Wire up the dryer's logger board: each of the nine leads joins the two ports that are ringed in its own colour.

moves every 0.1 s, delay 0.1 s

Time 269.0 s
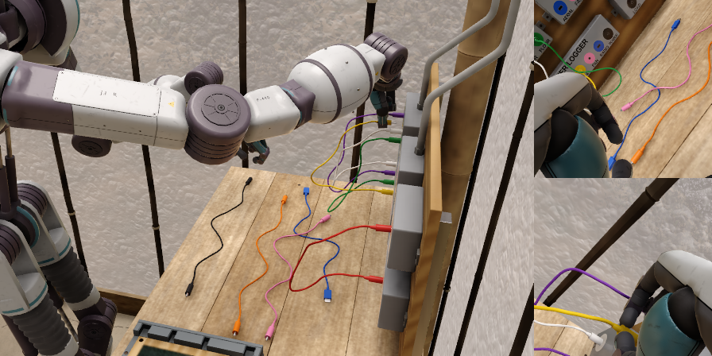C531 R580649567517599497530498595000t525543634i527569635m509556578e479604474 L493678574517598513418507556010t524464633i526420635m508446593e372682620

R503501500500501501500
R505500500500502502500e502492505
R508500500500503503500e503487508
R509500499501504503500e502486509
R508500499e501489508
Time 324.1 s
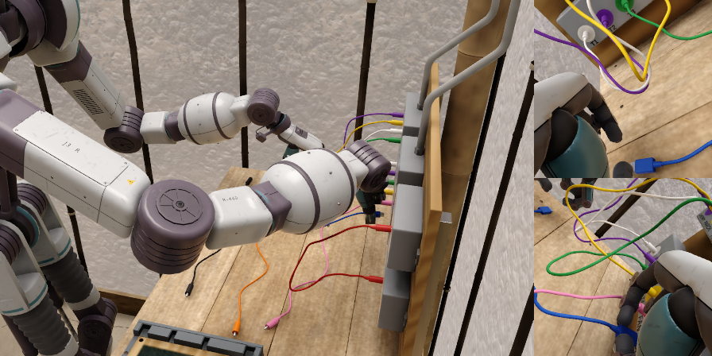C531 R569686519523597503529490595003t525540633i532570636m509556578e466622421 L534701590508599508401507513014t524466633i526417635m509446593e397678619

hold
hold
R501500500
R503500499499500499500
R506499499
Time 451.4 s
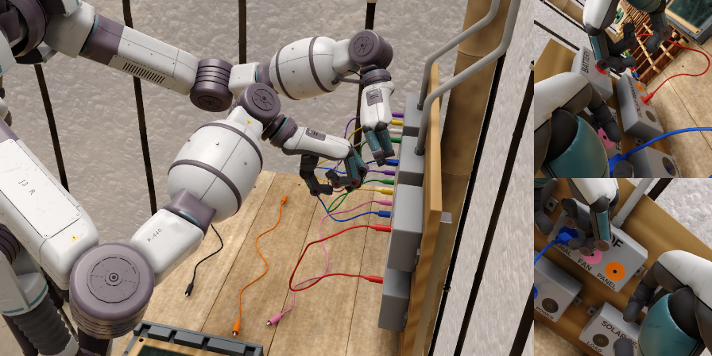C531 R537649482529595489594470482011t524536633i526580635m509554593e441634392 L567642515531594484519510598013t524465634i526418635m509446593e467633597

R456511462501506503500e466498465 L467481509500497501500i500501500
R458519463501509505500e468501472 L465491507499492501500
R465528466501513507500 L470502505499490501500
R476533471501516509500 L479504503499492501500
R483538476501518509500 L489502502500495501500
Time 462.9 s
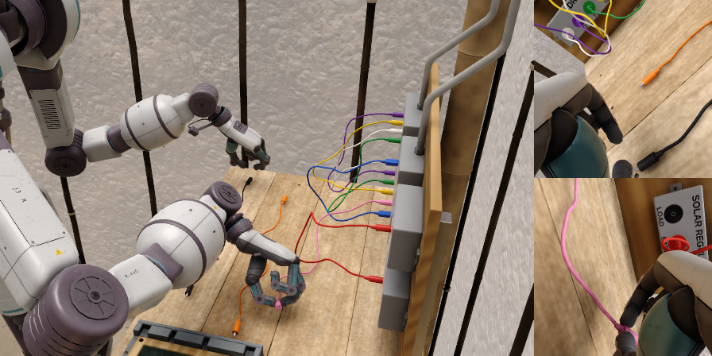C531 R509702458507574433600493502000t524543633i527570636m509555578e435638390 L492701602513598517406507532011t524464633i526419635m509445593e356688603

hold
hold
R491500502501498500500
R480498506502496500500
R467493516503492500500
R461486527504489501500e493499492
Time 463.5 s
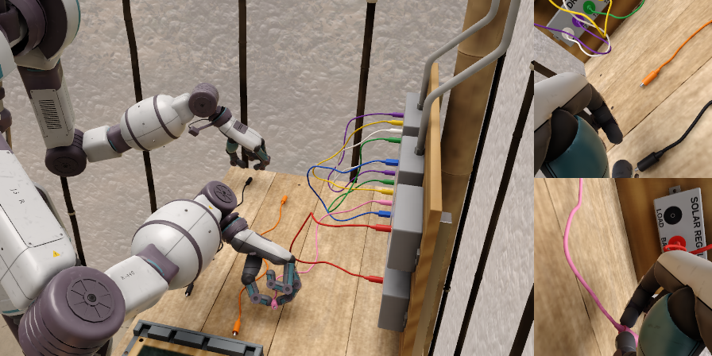C531 R505702459509575435600493506000t524543633i527570636m509555578e432638387 L492701602513598517406507532011t524464633i526419635m509445593e356688603

R468479538505486501500e501497498
R481472544506486501500t501507497i501493496e508495504
R496463543507485501500t501509497i502491496e513490505
R506456537507484502500t501510496i502490495e515483500
R513451528507484502500t502511495i502489494e514476494
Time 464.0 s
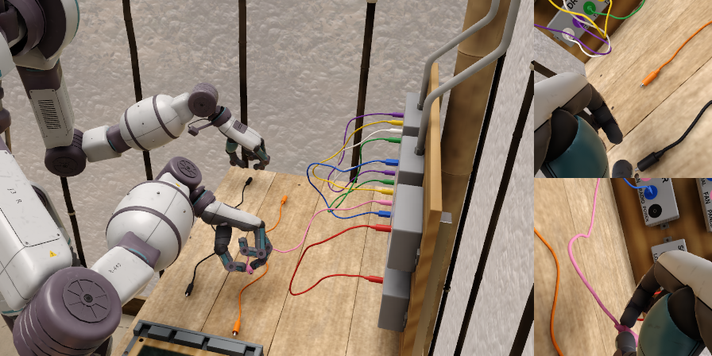C531 R495688479523581447595492529000t524544633i527570636m509555578e435634387 L492701602513598517406507532011t524464633i526419635m509445593e356688603

R517447521507484502500t502512494i502488493e511472489
R521445516507484501500t502513494e508467485
R522446514508483501500e506466483
R526447513508482501500e504465482
R529451512509482501500e502467483
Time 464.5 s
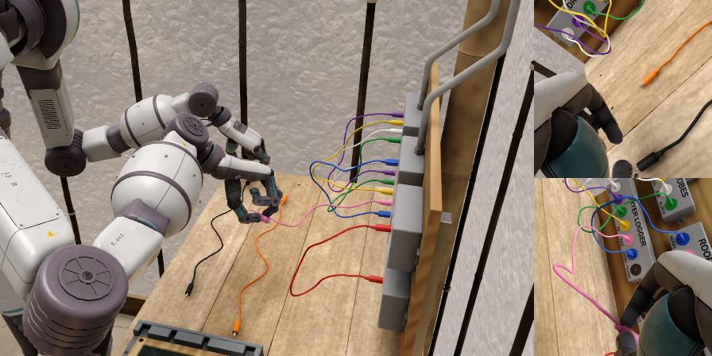C531 R504663490534587465584489554000t523544633i527570636m509555578e440619381 L492701602513598517406507532011t524464633i526419635m509445593e356688603

R533457513509481501500
R535466513509481502500
R537476513509480502500
R539485512509480501500
R541495512510480501500
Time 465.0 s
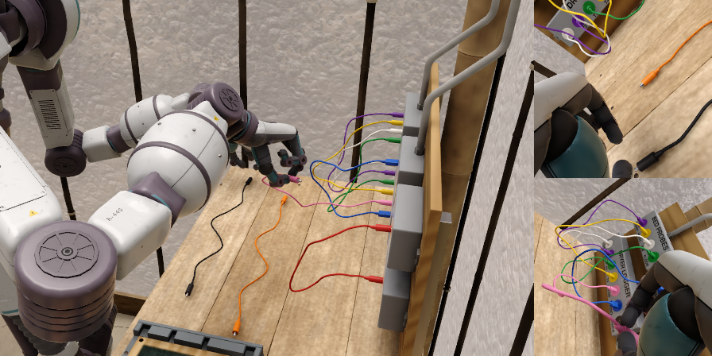C531 R520646497539591489563483576000t523544633i527570636m509555578e441608377 L492701602513598517406507532011t524464633i526419635m509445593e356688603

R543501513510481501500
R546505513509481501500e514487510
R548506512509482501500
R553504509508484500500
R556505507507487501500
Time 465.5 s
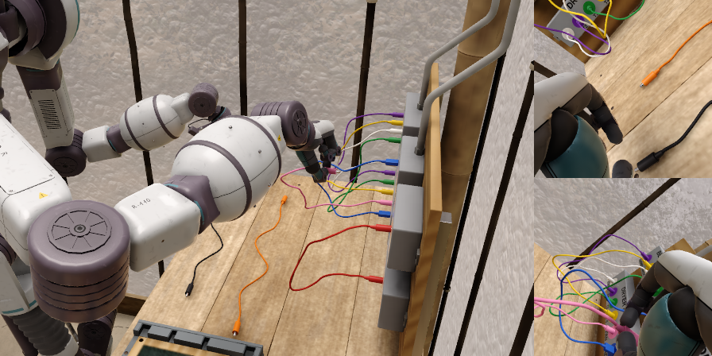C531 R542647505537592515536472589000t523544633i527570636m509555578e449602383 L492701602513598517406507532011t524464633i526419635m509445593e356688602

R553502503505491500500
R545501499503495500500
R531502496
R519500496501499499500
R508499498
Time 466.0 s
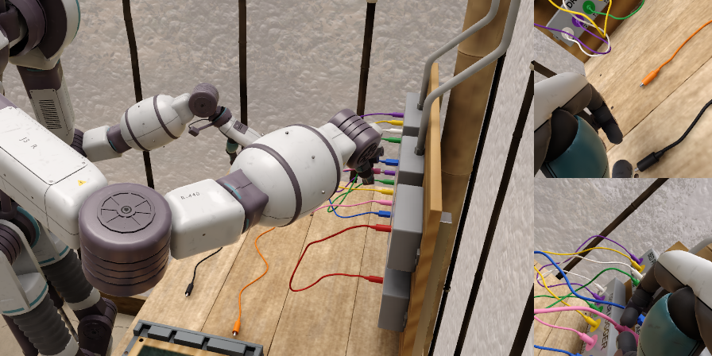C531 R563648505534591524526467591000t523544633i527570636m509555578e457606394 L492701602513598517406506532011t524464633i526419635m509445593e356688602

R503500499t503510495i502490494
Rt503509496i502491495
Rt502506498i501494497
hold
hold
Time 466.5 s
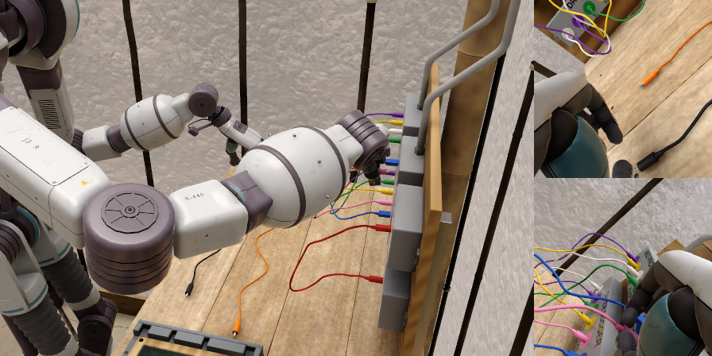C531 R565648505534591525525466591000t524544633i527570636m509555578e457607394 L492701602513598517406507532011t524464633i526419635m509445593e356688602

hold
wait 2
R502501499500500501500
R504501499500501502500
R506500498501501503500
R507500498501500503500
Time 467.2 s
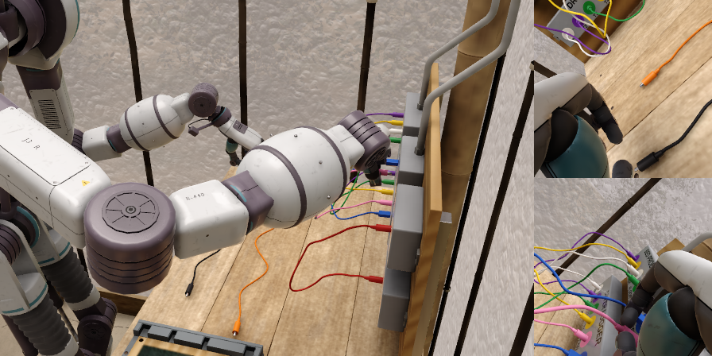C531 R566648505533591525526466590000t524544634i527570636m509555578e458607395 L492701602513598517406507532011t524464633i526419635m509445593e356688602

R507500498e504497504
R505500499500500501500e504497503
R503499499
R502500500
R502500499
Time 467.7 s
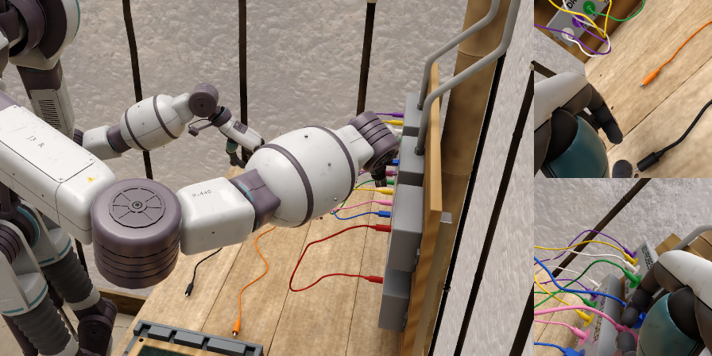C531 R568648504530592525527466590000t524544634i527570636m509555578e459606397 L492701602513598517406507532011t524464633i526419635m509445593e356688603

R503500499
Rt501506497
R502500500t501508496i501492496
Rt501509496i502491495
Rt501510495i502490494
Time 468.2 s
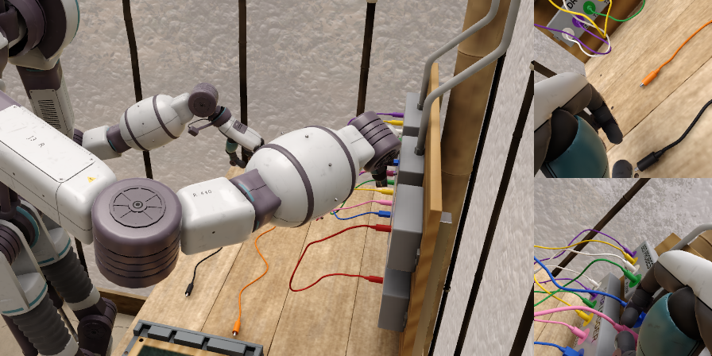C531 R568648504531592525527466590000t525544633i527570636m509555578e459606397 L492701602513598517406507532011t524464633i526419635m509445593e356688603

Rt501511495i502489494
R501500499500499500500t502518490i503483489m500500501
R502499499500495500500t503524486i505478485
R503499499500494500500i504477485
R504498500t503525485i503477484
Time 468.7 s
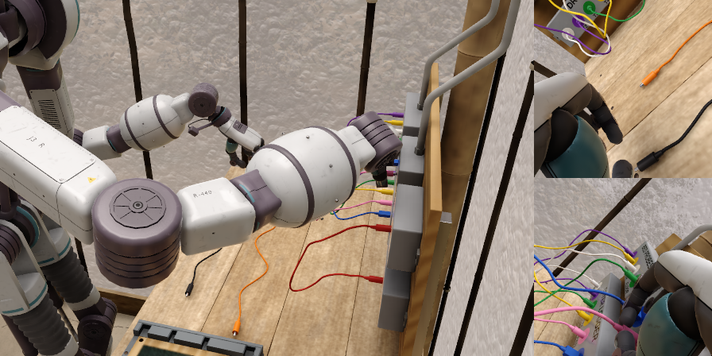C531 R568648504530592526523466591000t525544633i528569636m509555579e460608398 L492701602513598517406507532011t524464633i526419635m509445593e356688603

R505499499m500500499
R506499498
R507499497
R508499496
hold
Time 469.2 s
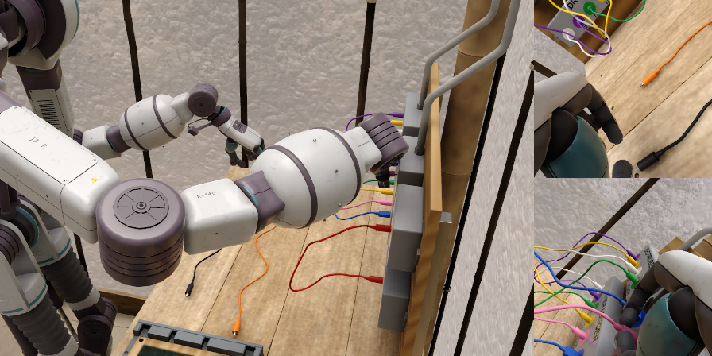C531 R569648504529592527522466592000t526544633i528569636m509555578e460608400 L491701602513598517406507532011t524464633i526419635m509445593e356688603

R507499497
hold
hold
R505499497500500501500
R504499497501500502500
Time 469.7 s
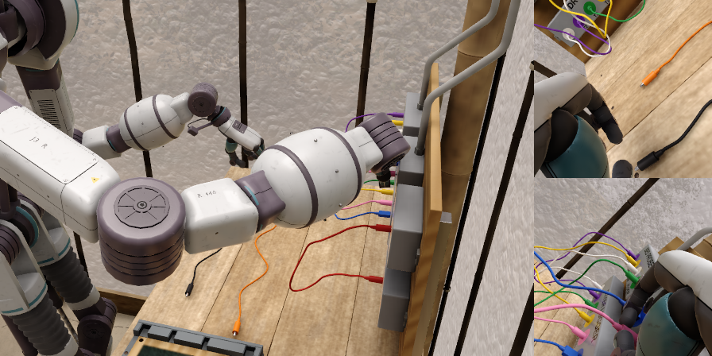C531 R570648504529592527521466592000t526544633i528569636m509555578e461608400 L491701602513598517406507532011t524464633i526419635m509445593e356688603

R504499498501500502500
R503499498
hold
R504498498
R505499498
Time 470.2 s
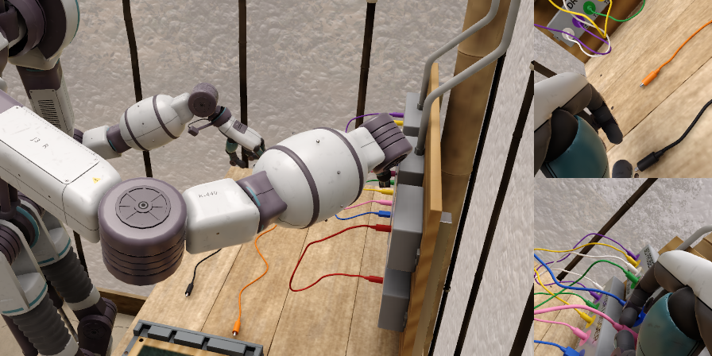C531 R569648503527592528522466591000t526544633i528569636m509555578e461608400 L492701602513598517406507532011t524464633i526419635m509445593e356688603

R506500498
hold
R507500497
R507500496
hold
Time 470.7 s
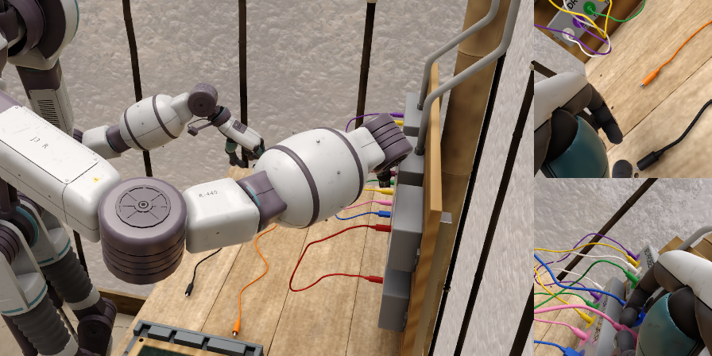C531 R570648504527592528522466592000t526544633i528569636m509555578e461608401 L491701602513598517406507532011t524464633i526419635m509445593e356688603

hold
R505500497
R504500497
R504499499
R503499500
R503500499
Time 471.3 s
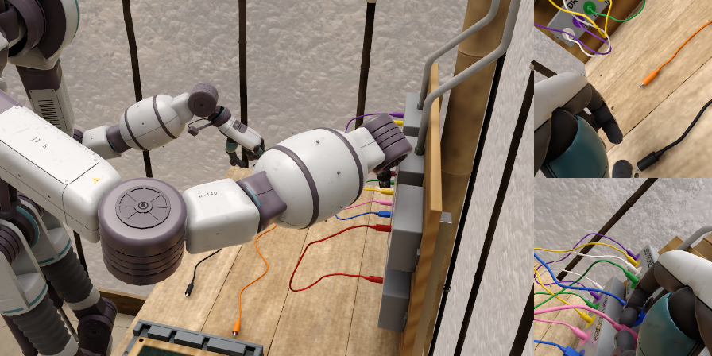C531 R570648504527592528522466591000t526544633i528569636m509555578e461608400 L491701602513598517406507532011t524464633i526419635m509445593e356688603

R504501498
R504501497
R505500496
R506499496
hold
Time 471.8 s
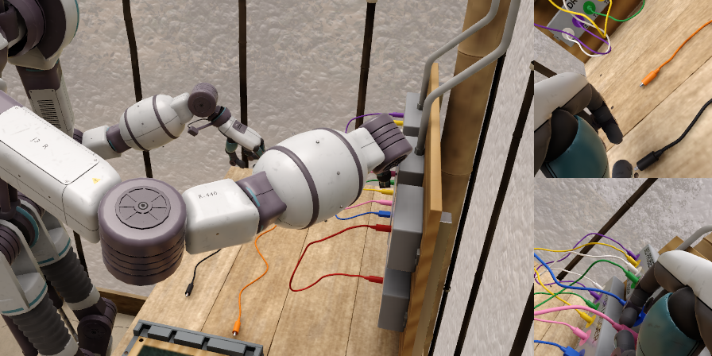C531 R570649503527592528522466592000t526544633i528569636m509555578e461609400 L491701602513598517406507532011t524464633i526419635m509445593e356688603

R507499497
hold
hold
hold
R503500498t501513494i502487493e501496499
R501501499t500501500i500499500
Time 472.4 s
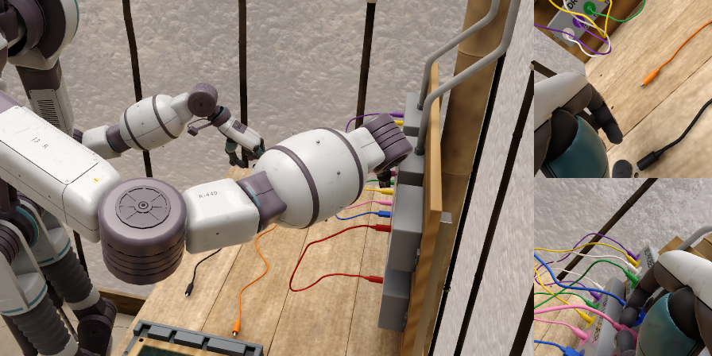C531 R570648503527592528522466592000t526544633i528569636m509555578e461608400 L491701602513598517406507532011t524464633i526419635m509445593e356688603

R500501500t500499500i499500500
R500502500i499501500
R498502501t500499499i500501499
R495502501t500499500
R491503502t500495500i500505500m500500501
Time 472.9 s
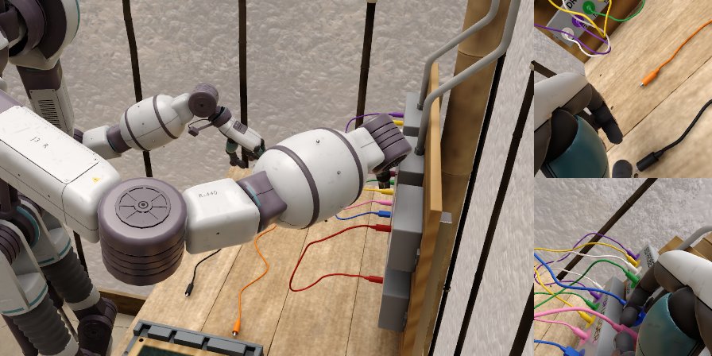C531 R569649504527592528522466591001t526542633i528571636m509555578e460608399 L492701602513598517406507532011t524464633i526419635m509445593e356688603

R490502502t500495500i499507500m500499507
R493501502t499496500i498506500m500498509
Rt499500500i499502500m500498509
Rt499502500m500500507
Ri500499500m500501505
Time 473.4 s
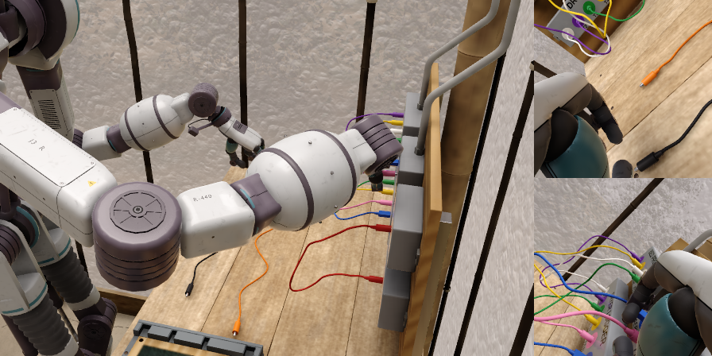C531 R566650504527592528522466591007t525538633i527578636m509553588e459608398 L492701602513598517406507532011t524464633i526419635m509445593e356688603

R500500500
Rt499503500i500496500m500501502
Rt499504500i500495500
Rt500504500i501495500
Rt500503500i500495500
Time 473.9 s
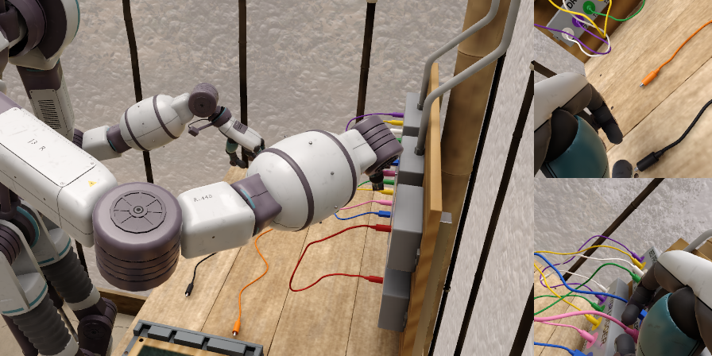C531 R566650504527592528522466591002t524542633i527573636m509555593e459608398 L492701602513598517406507532011t524464633i526419635m509445593e356688603

Rt500503500i500495500
Rt500503500i500495500
Rt500504500i501495500
Rt501503499i501496498
Rt501510495i502490494m500500497
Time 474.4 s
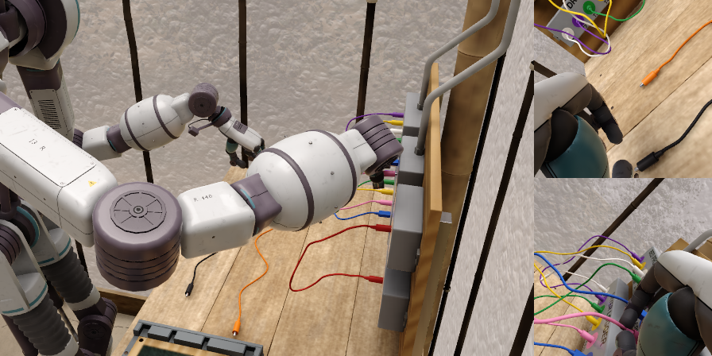C531 R566650504527592528522466591000t524545634i527568637m509555593e459608398 L492701602513598517406507532011t524464633i526419635m509445593e356688603

Rt502516491i503484490m500499496
Rt503518490i504483489
Rm500500496
Rt502517491i503484490m500500496
Rm500500496
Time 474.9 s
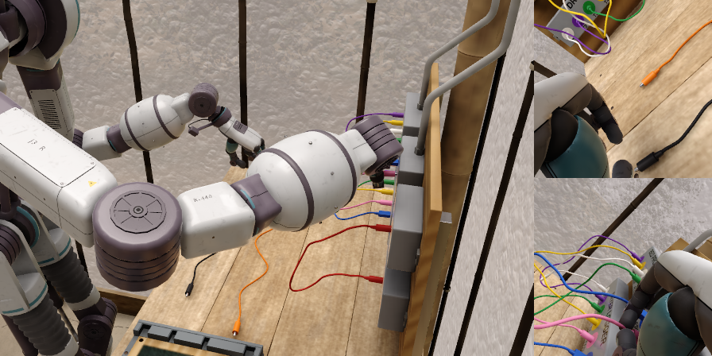C531 R566650504527592528522466591000t524547633i528566635m509554587e459608398 L492701602513598517406507532011t524464633i526419635m509445593e356688603

R502500499m500500496
R505500498
R509500496m500500496
R511501495
R513500494m500501497
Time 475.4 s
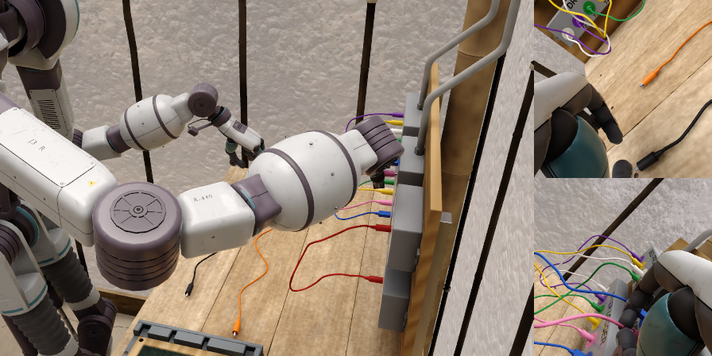C531 R566650504527592528522466591000t525547633i529566635m509554582e459609399 L491701602513598517406507532011t524464633i526419635m509445593e356688603

R515499493
R516500493
R514502493
R514504493
R513504495
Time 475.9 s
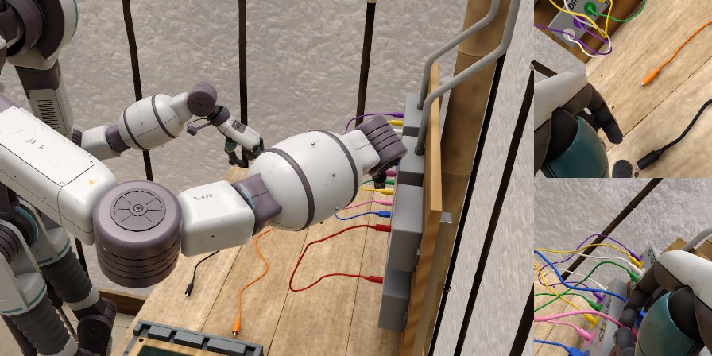C531 R568649503528592528521466592000t527546633i529566635m509555579e460609399 L491700602513598517406507532011t524464633i526419635m509445593e356688603

R512503496
R512502495
R512502494
hold
hold
R506501496t499514493i502486492e501496500
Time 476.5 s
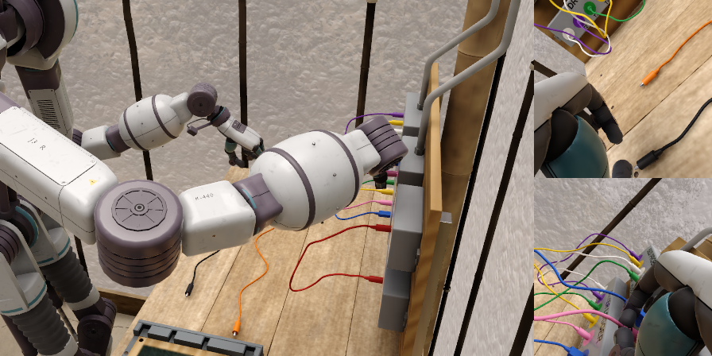C531 R568650504528592528521466592000t528546632i529566635m509555579e460609400 L491701602513598517406507532011t524464633i526419635m509445593e356688603

R501501499t498505497i500497497m500499505e500495497
R501501499t497494501i498510500m500499511
R501501499t497489502i498514500m499501510 L501500499
R499496498t497488502i498514500m499501508 L499491500500499500500
R495490498t499493500i499508500m500500504 L498485502500498499500
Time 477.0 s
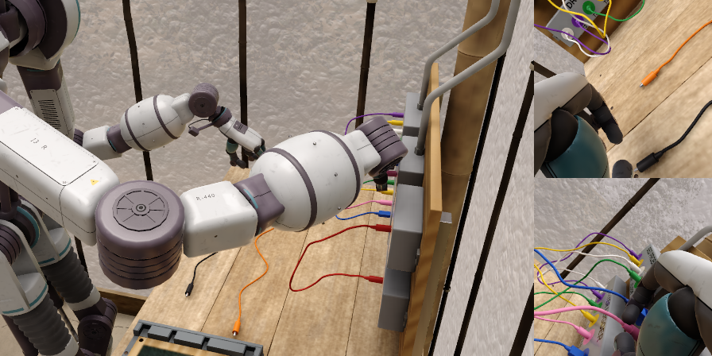C531 R568649503527592528522466591010t524537634i526579635m508555591e460608398 L492700601513598517406507532011t524464633i526419635m509445593e356688603

R487482496t500498499i500502500 L498495502
R479478495t500501500i500499501 L499510501500499500500
R467481494500504501500t500501500 L499513499
R457491493499509502500i500499500e477480463
R452505492498514503500
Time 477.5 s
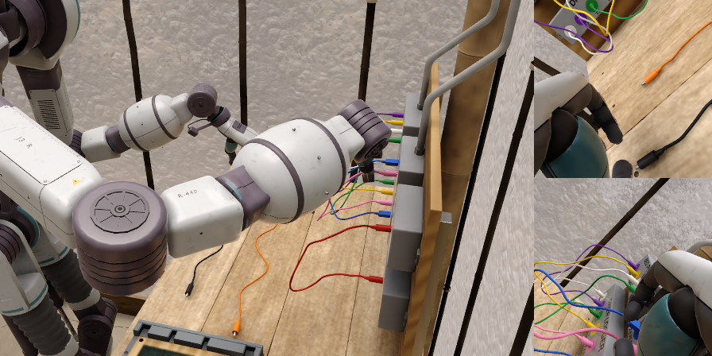C531 R555642501528593525528467590012t524536633i526581636m509554593e453602387 L491701602513598518405507530011t524464633i526419635m509445593e355688602

R451515491498517503500
R453523491498518504500
R456524492499518504500
R458524491498519504500
R458525491498520503500 L501500500
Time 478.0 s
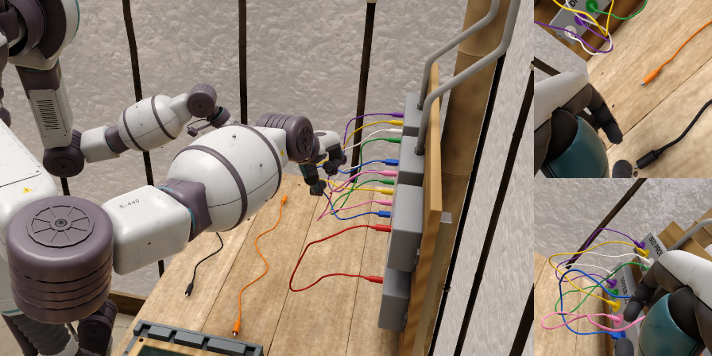C531 R532652496528595513556473578012t524536633i526581635m509554593e440601373 L491701602513598518405507530011t524464633i526419635m509445593e355688602

R458525490498521503500
R458526490498521503500
R458526490498520503500
R458526490497520503500
R458527490497520503500e487523501
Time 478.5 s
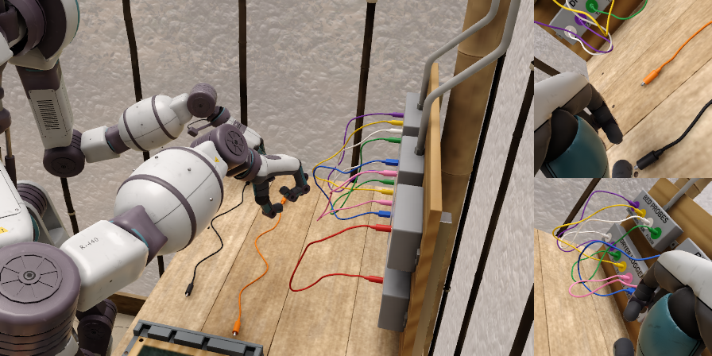C531 R511664491526597501581478555012t524536633i526581635m509554593e429615370 L491701602513598518405507530011t524464633i526419635m509445593e355688602

R458527491497520504500
R458527490497520504500
R458527490496521504500
R458528490496521504500
R458528490497520504500e494527513
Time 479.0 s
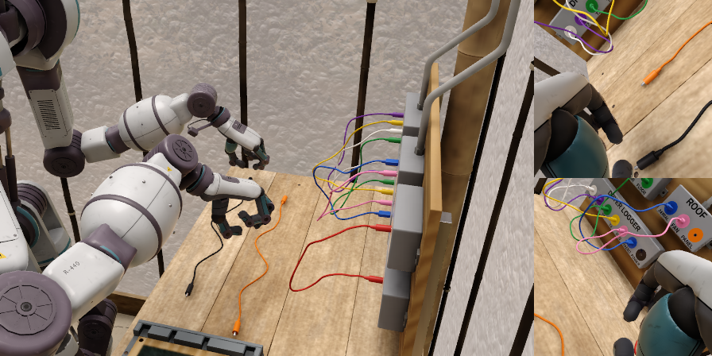C531 R489677485518598489596485524012t524536633i526581635m509554593e423628373 L491701602513598518405507530011t524464633i526419635m509445593e355688602

R458528490497520504500e493526513
R458529489496520504500e492528515
R458530490496520504500e490531517
R459532490496520504500e489531517
R463532491497518504500
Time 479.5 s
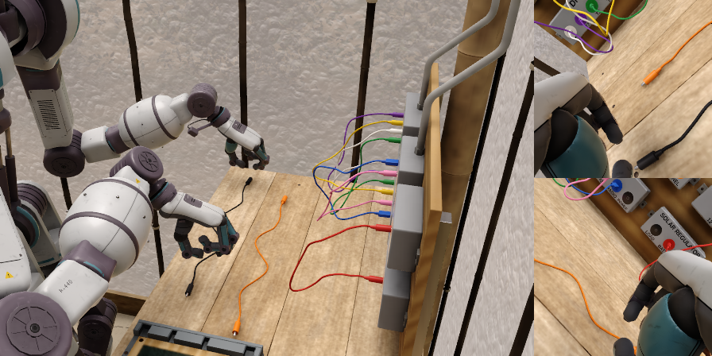C531 R468691480508598482599490490012t524536633i526581635m509554593e417641378 L491701602513598518405507530011t524464633i526419635m509445593e355688602

R468531492497516504500
R479528495497510503500
R490522498498505502500
R498512499
R500505500
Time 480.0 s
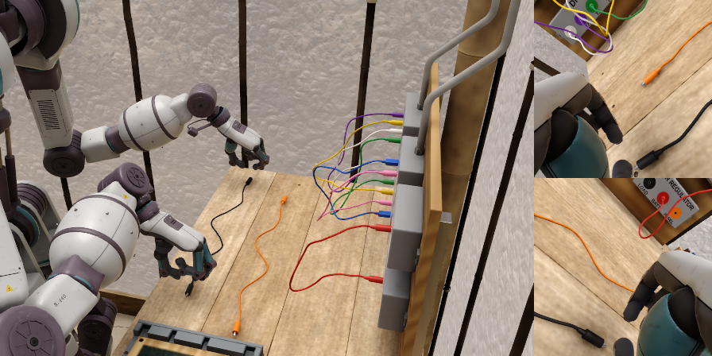C531 R458702477501598478597493475012t524536633i526581635m509554593e412650382 L491701602513598518405507530011t524464633i526419635m509445593e355688602

hold
hold
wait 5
R500505504 L499506498e498502494
R501512508500499500500 L499513495
R502518512e504508511 L498520492
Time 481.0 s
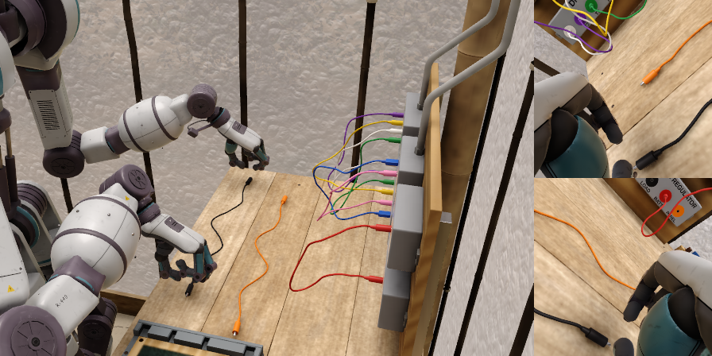C531 R458705479501598478597494476012t524536633i526581635m509554593e412651384 L491703601513598518405507530011t524464633i526419635m509445593e354689600

R503519512500499500500e504507511 L498520491
R502519509 L498520493
R500518505500499500500 L498519496
R500512502 L500512499
R500508500 L500508500
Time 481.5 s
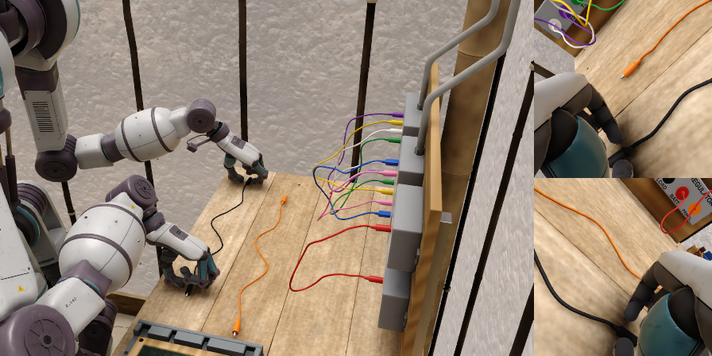C531 R459713483502597478597493477012t524536633i526581635m509554593e412654388 L490712598513598518405507530011t524464633i526419635m509445593e351689597

R499505500
hold
Ri500499500 L500503500
Rt501502500i501496499m500500498 Lt500500501
Rt501505499i501493498m500499496
Rt502510497i502490496 Lt500498501i500503500
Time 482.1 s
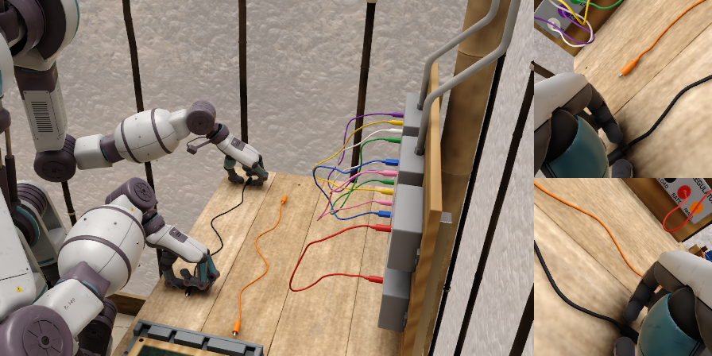C531 R459714483502598478597493477009t524537632i526579634m509554592e412654387 L490713598513598518405507530011t524464633i526419635m509445593e350689597

Rt502511496i502491496m500500496 Lt501497500i501505500
Ri501493497m500500496
Rt501507498i501493498m500500496 Li501505500
Rt500503500i500496500m500500496 Lt500498501i500504501
R501500500t500504500i500495499m500500496 Li500504501
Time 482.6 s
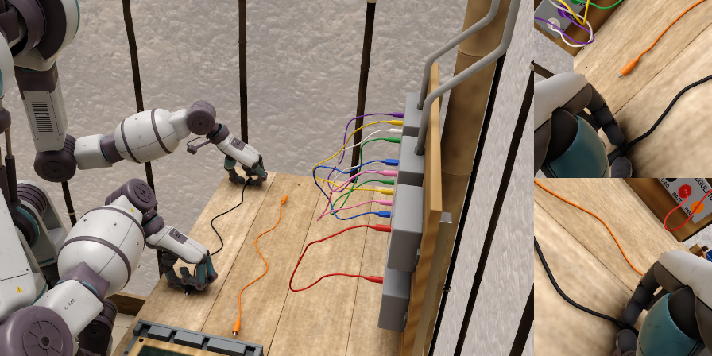C531 R459714483502598478597493477000t525544630i527572633m509554585e412655387 L490713598513598518405507530005t524461632i527424635m509445593e350689597

Rt501506499i501494498m500500496 Lt500497501i500504501
Rt501507497i501493497m500500496 Lt500496500i500505500
Rm500501497 Lt500496500
Rt501510496i502490496 Lt501500500i500500501
Rt501510497m500502499 Lt501497498i501503498m500500498
